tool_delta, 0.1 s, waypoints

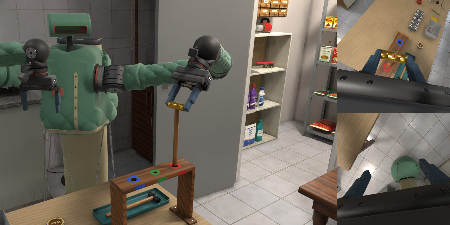R -456 390 1183, 0 100 0, -100 0 4, 110. L 37 288 945, -42 71 -57, -81 0 59, 54. Camera 685, 1 31 95, 100 -3 0

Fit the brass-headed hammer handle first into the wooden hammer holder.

R499500500500500500500 L489500510500500500490
